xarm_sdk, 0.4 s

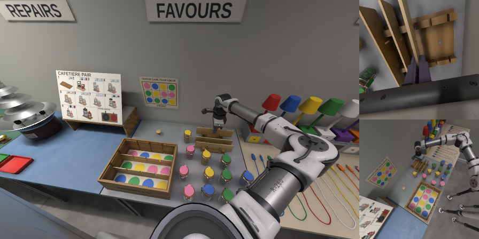R 803 -24 855, 0 0 -100, 99 17 0, 3. Base. Camera 249 26 1414, 70 23 -67, 31 -95 0
arm.set_servo_cartesian([803.4, -23.9, 854.6, 179.9, 0.2, 99.8])
arm.set_gripper_position(24)
base.move(0.0, 0.0, 0.0)

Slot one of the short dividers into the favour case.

arm.set_servo_cartesian([781.4, 3.0, 938.2, 180.3, 0.3, 93.0])
arm.set_gripper_position(0)
base.move(-0.1, 0.0, 0.0)
